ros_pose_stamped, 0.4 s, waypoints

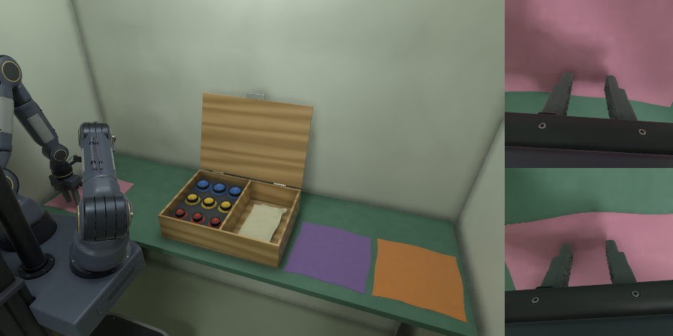R 499 244 30, 0 0 -100, 1 -100 0, 38. L 317 244 29, 0 0 -100, 1 -100 0, 38. Base. Camera -416 -776 846, 79 29 -54, 34 -94 0
right_pose: {position: {x: 0.4986, y: 0.2443, z: 0.0300}, orientation: {x: 1.000, y: 0.003, z: 0.001, w: 0.001}}
right_gripper: {position: 0.0382}
left_pose: {position: {x: 0.3168, y: 0.2443, z: 0.0295}, orientation: {x: -1.000, y: -0.003, z: 0.002, w: 0.000}}
left_gripper: {position: 0.0375}
base: {forward: 0.0000, left: 0.0000, turn_left: 0.000}

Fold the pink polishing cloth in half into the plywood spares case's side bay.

right_pose: {position: {x: 0.4992, y: 0.2421, z: 0.0131}, orientation: {x: 1.000, y: 0.003, z: 0.002, w: 0.000}}
left_pose: {position: {x: 0.3165, y: 0.2435, z: 0.0141}, orientation: {x: -1.000, y: -0.003, z: 0.001, w: 0.001}}
base: {forward: 0.0000, left: 0.0002, turn_left: 0.000}
